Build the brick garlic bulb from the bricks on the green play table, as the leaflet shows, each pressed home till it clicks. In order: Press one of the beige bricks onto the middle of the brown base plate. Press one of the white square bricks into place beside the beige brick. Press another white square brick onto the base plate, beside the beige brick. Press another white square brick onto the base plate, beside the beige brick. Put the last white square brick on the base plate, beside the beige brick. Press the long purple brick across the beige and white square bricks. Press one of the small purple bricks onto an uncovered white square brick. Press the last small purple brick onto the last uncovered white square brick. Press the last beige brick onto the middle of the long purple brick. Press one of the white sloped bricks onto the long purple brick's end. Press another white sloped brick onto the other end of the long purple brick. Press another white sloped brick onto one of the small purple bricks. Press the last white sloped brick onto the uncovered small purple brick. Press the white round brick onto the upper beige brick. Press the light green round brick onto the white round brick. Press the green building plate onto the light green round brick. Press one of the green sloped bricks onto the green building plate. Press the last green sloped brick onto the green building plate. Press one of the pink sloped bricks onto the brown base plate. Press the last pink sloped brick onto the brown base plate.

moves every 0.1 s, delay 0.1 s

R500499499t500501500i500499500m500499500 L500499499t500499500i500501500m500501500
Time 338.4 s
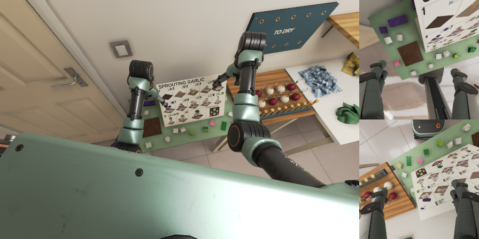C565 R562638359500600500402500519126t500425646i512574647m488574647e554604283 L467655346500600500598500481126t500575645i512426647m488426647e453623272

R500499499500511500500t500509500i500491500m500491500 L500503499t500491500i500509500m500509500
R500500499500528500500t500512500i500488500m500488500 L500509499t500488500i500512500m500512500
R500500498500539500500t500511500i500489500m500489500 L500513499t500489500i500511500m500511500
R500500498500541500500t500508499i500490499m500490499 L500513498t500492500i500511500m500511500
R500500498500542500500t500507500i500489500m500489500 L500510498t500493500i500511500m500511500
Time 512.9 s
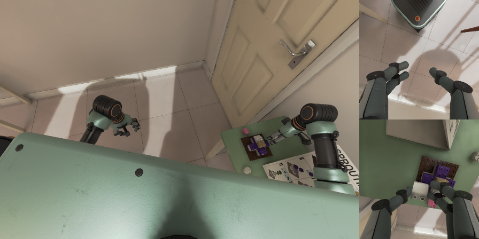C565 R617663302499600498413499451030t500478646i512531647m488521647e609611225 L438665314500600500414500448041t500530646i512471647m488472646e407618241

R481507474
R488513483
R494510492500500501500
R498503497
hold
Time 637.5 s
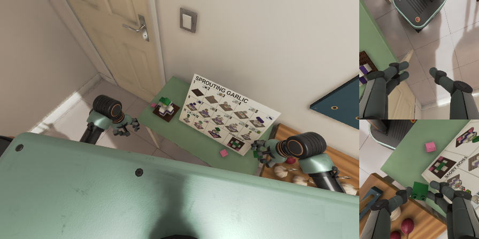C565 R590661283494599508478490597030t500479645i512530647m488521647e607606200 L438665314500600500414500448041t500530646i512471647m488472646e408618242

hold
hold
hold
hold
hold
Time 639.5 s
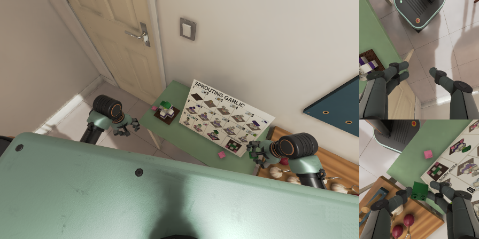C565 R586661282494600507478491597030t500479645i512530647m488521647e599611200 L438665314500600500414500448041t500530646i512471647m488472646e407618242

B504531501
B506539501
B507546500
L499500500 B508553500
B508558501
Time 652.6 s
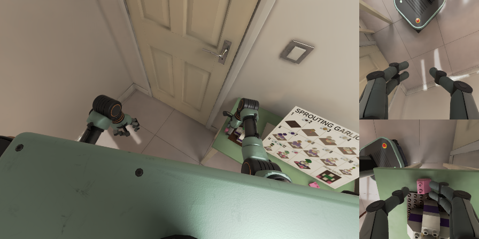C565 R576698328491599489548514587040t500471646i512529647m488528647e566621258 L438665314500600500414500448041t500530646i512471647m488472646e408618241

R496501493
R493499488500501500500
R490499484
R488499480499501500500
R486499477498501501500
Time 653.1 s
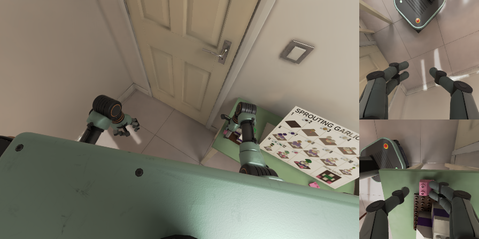C565 R572699322491599489549514586040t500471646i512529647m488528647e564623253 L438665314500600500414500448041t500530646i512471647m488472646e408618241

R485499476
R485499477499501501500
R486500478499501500500
R487500480499501500500
R489499482
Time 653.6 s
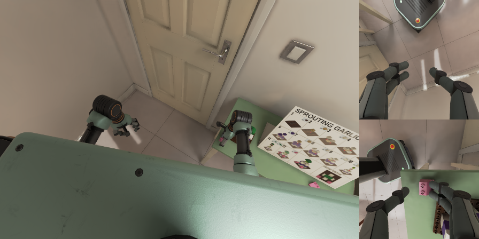C565 R564699311490599487550516585040t500471646i512529647m488528647e558626242 L438665314500600500414500448041t500530646i512471647m488472646e408618241

R491499485
R495497492
R500494500
R503488503
R505483505500503500500
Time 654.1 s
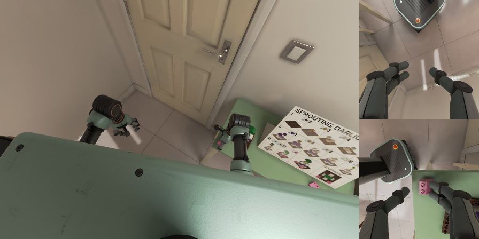C565 R561697307490599487550517585040t500471646i512529647m488528647e554626237 L438665314500600500414500448041t500530646i512471647m488472646e408618241

R504487505499518497500
R503495504498533494500
R502499505498541493500
R502500505498543493500
R503500505498542494500
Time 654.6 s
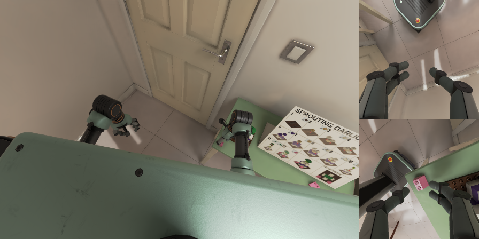C565 R563693310492599489585513551040t500471646i512529647m488528647e554626238 L438665314500600500414500448041t500530646i512471647m488472646e408618241

R503500505498543494500
R503500504497543494500
R502500504497540495500
R502500502499525497500
hold
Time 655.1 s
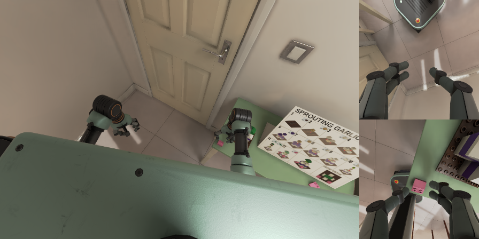C565 R564694312494599489598504478040t500471646i512529647m488528647e554626241 L438665314500600500414500448041t500530646i512471647m488472646e408618241

hold
R500499499500500500500
hold
R500499500
hold
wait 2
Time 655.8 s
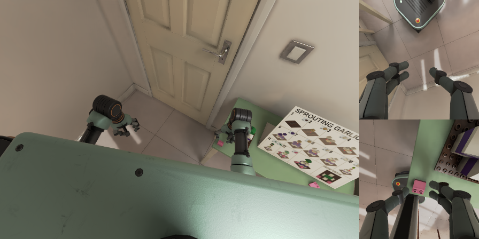C565 R564694313494599489597503475040t500471646i512529647m488528647e555626241 L438665314500600500414500448041t500530646i512471647m488472646e408618241

hold
R500508497500502500500
R499516496500504500500
R500517497
R500513499
R500509500
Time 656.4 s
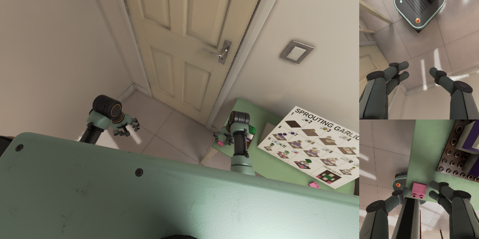C565 R564700312494599489596503471040t500471646i512529647m488528647e555626241 L438665314500600500414500448041t500530646i512471647m488472646e408618241

R500505499
R500502499
hold
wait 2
Rt500508500m500492500
hold
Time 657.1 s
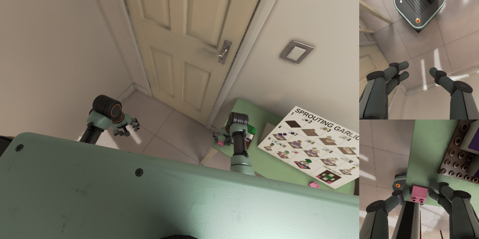C565 R564702312494599489596503471040t500471646i512528647m488528647e555626242 L438665314500600500414500448041t500530646i512471647m488472646e408618241

Rt500507500
hold
Rt500504500m500495499
Rt500506499m500492498
Rt500507498m500490497
Rt500508497m500488496
R501499499m500487495
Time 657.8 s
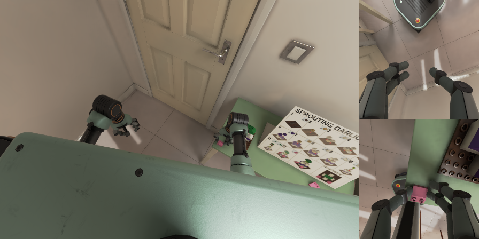C565 R564702312494599489596503471029t500479646i512528647m488522647e555626241 L438665314500600500414500448041t500530646i512471647m488472646e408618241

Rt500508496m500485494
Rt500501500m500498500
Rm500497500
R500498499500498500500t500503500m500496500
R501491500500488501500t500505499m500493499
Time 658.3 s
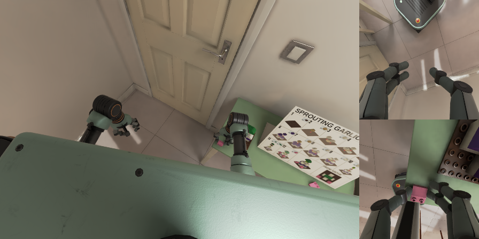C565 R564702312494599489596503472030t500478646i512528647m488522647e555626241 L438665314500600500414500448041t500530646i512471647m488472646e408618241

R501483501499476502500t500506498m500491497
R503480504499468503500t500507497m500489496
R505483507499464504500
R508487508500463503500
R510490507501463502500t500501500m500498499
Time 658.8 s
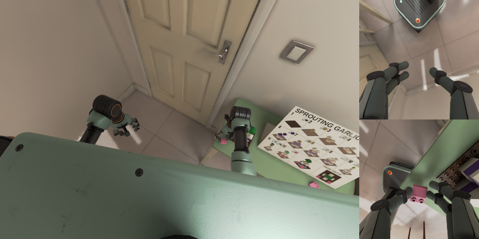C565 R566694314496599486597508522029t500478645i512528647m488521647e556625244 L438665314500600500414500448041t500530646i512471647m488472646e408618241

R512492506502463501500t500502500m500497499
R513493505502463500500t500503500m500495498
R513495505503463498500t500505500m500493498
R513498506504464497500t500507499m500491498
R512504506503466497500t500508498m500490497
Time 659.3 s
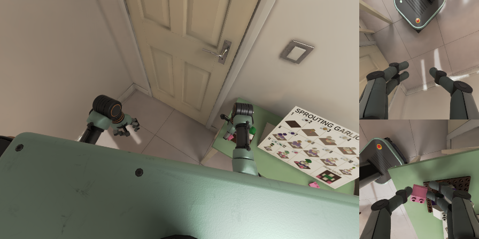C565 R572691318505599489562505579030t500478646i512528647m488521647e556625246 L438665314500600500414500448041t500530646i512471647m488472646e408618241

R511509506502470497500
R506507503501481498500
R502502500
hold
hold
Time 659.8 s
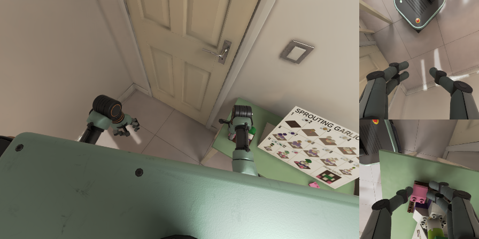C565 R576694320511599495530502595029t500479646i512528647m488522647e556625245 L438665314500600500414500448041t500530646i512471647m488472646e408618241

hold
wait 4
R502503499499498500500
R504506498499497500500
R503508498499497500500
R502509498
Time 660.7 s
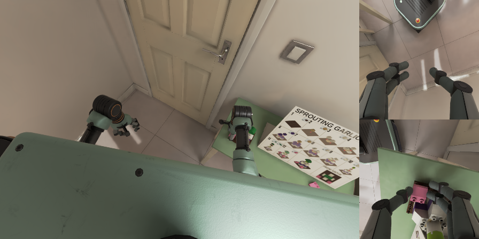C565 R577696320512599494528503596029t500479646i512528647m488522647e557625246 L438665314500600500414500448041t500530646i512471647m488472646e408618241

R502507498
R503505497
hold
R501502499
R500502499
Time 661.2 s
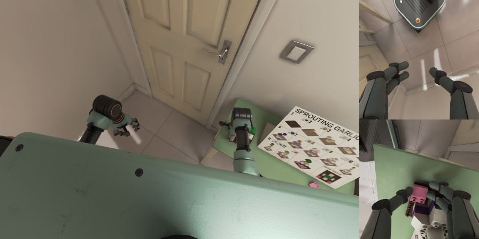C565 R577699319512599494527503596029t500479646i512528647m488522647e558625246 L438665314500600500414500448041t500530646i512471647m488472646e408618241

R500502499
hold
Rt500500499m500497500
Rt500501498m500496499
Rm500494499
Rt500503497m500492498
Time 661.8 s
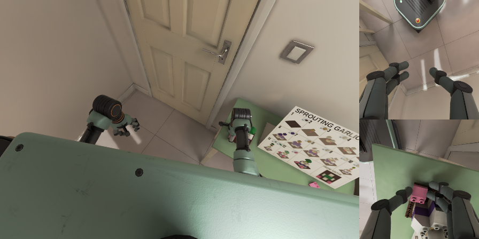C565 R578700319512599494527503596030t500478646i512528647m488522647e558625246 L438665314500600500414500448041t500530646i512471647m488472646e408618241

Rt500505498m500490497
Rt500507498m500489497
hold
Rt500501501m500499500
Rt500501500
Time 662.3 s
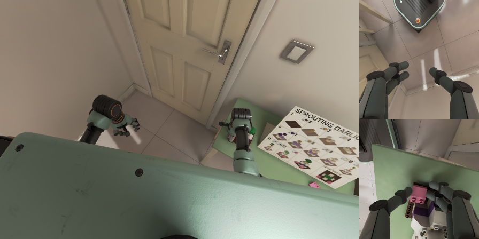C565 R577700319512599494527503596029t500478645i512528647m488520647e558625246 L438665314500600500414500448041t500530646i512471647m488472646e408618241

Rt500499500i500501500m500501500
Rt500498499i500503500m500502500
Rt500497499i500502500
Ri500499500
Rm500502500
Rt500499501i500497500m500504500
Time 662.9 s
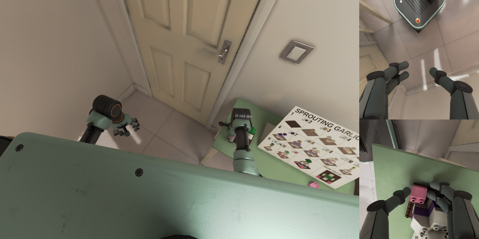C565 R577700319512599494527503596035t500474644i512530647m488523647e558625246 L438665314500600500414500448041t500530646i512471647m488472646e408618241

Rt500498501
R500494500m500503499
R499489500
R498487498
R498487494500501500500
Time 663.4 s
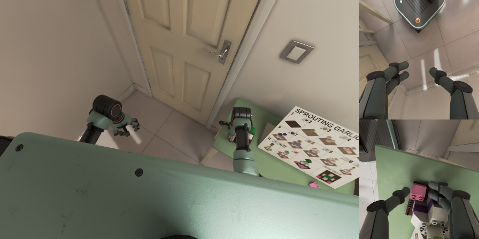C565 R577697319512599494527503596038t500472645i512527647m488527647e558625246 L438665314500600500414500448041t500530646i512471647m488472646e408618241

R497491487
R495495482500501501500
R496500484500502501500
R498502490500502501500
R499506495
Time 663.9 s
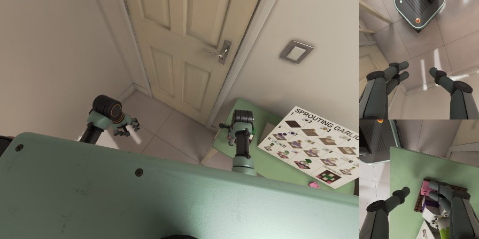C565 R575694313511599494530503595038t500472645i512527647m488527646e556626240 L438665314500600500414500448041t500530646i512471647m488472646e408618241

R500508498
R500509499
R500509498m500501501
R500509498
Rm500504503
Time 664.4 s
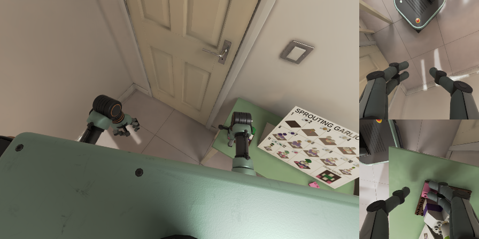C565 R575697313511599495530502595036t500472645i512527647m488523644e556626239 L438665314500600500414500448041t500530646i512471647m488472646e408618242

Rm500506504
Rm500507504
R500503496m500509504
R500498496m500508504
Rm500508503
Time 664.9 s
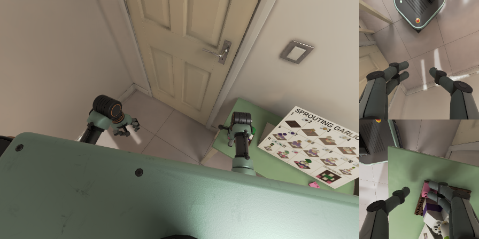C565 R575697313511599494530502595037t500472645i512527647m488525646e556626239 L438665314500600500414500448041t500530646i512471647m488472646e408618242

hold
hold
R501494498t500497500i500503500m500509501
R501487497
R500481488500496500500t500497500m500503499
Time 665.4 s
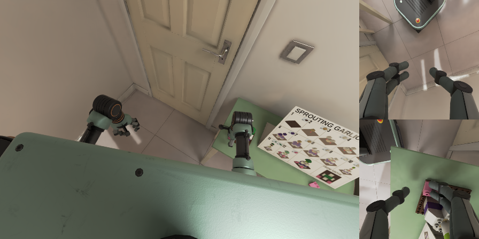C565 R575695312510599494530503595042t500471645i512528647m488532648e556626239 L438665314500600500414500448041t500530646i512471647m488472646e408618241

R501480477501493500500m500497499
R509480465502490501500m500495499
R521481458502489501500
R536487458501491500500m500498499
R549494463501492500500
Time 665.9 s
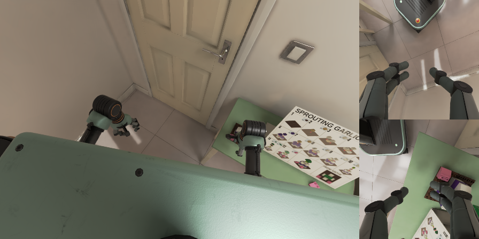C565 R581685297510599498515500599044t500469645i512530647m488531647e559627223 L438665314500600500414500448041t500530646i512471647m488472646e408618241

R557500468501494501500
R559503471501495501500
R559505474501496500500
R558505476501496500500
R559504474500496500500
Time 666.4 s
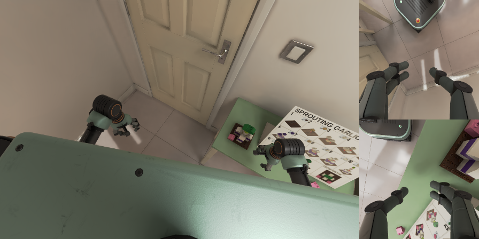C565 R611686281510599501505499600044t500469645i512530647m488530646e595615204 L438665314500600500414500448041t500530646i512471647m488472646e407618242

R558504473501497499500
R557504473501497499500
R556504474501496499500
R557504474501496498500
R557505473501496498500
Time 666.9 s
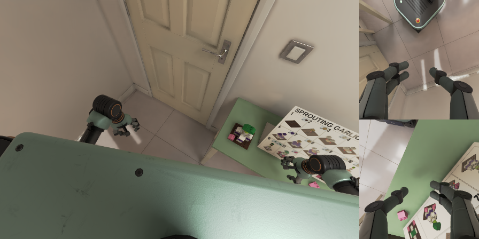C565 R642689268511599503498498600044t500469645i512530647m488530646e620592199 L438665314500600500414500448041t500530646i512471647m488472646e407618242

R555505473501496498500
R553505474501496498500
R550505477501496497500
R541505481502497497500
R531507485501498498500
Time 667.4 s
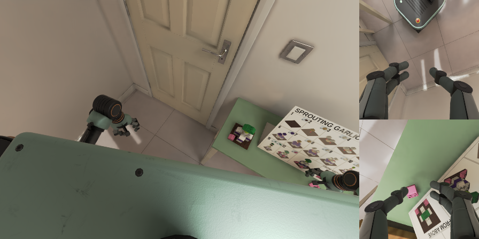C565 R670692255514599506491496599044t500469645i512530647m488530646e627583201 L438665314500600500414500448041t500530646i512471647m488472646e407618242

R523508489501498498500
R511505494500499499500
R503501497
hold
hold
hold
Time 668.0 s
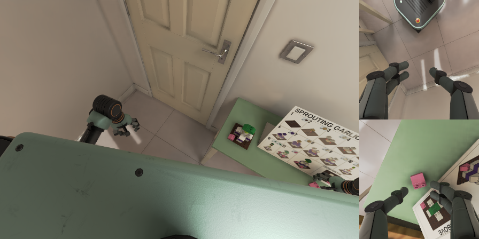C565 R679695251516599507489495599044t500469645i512530647m488530646e625587203 L438665314500600500414500448041t500530646i512471647m488472646e407618242

hold
R498499500
hold
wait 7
R498498498
R497498498500501500500
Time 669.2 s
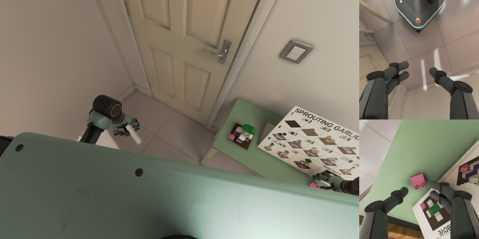C565 R678695251516599507489495599044t500469645i512530647m488530646e625587203 L438665314500600500414500448041t500530646i512471647m488472646e407618242

R497504499
R498510499
R499513499
R500512500
R499509500
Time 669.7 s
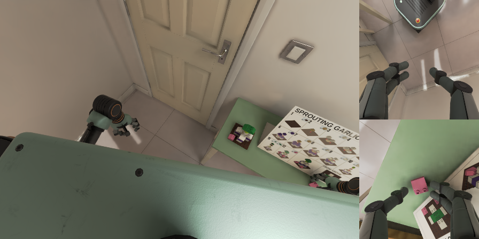C565 R678699250516599507490495599044t500469645i512530647m488530646e623591204 L438665314500600500414500448041t500530646i512471647m488472646e407618242

R499504499
R499501499
hold
hold
Rt500510500i500491500
Ri500490500
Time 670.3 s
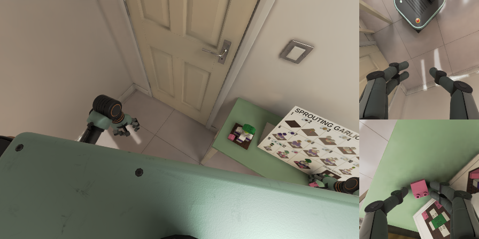C565 R678701251516599506490495599044t500469645i512530647m488530646e622594206 L438665314500600500414500448041t500530646i512471647m488472646e407618242

hold
hold
Rt500503500i500495499
Rt500505500i500493498
Rt500506499i500491497
Rt500507499i500489497
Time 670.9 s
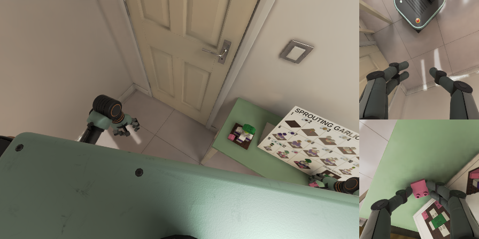C565 R678701251516599506490495599030t500478646i512522647m488530646e622594206 L438665314500600500414500448041t500530646i512471647m488472646e407618242

Rt500508498i500488496
Rt500508497i500486496
hold
hold
R500492500
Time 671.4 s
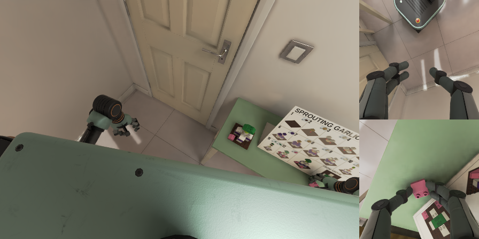C565 R678701250516599506490495599030t500479646i512521647m488530646e622594206 L438665314500600500414500448041t500530646i512471647m488472646e407618242

R498485500500499500500
R491482504499491500500
R482482510498481501500
R472482517497473502500
R464483522496466503500
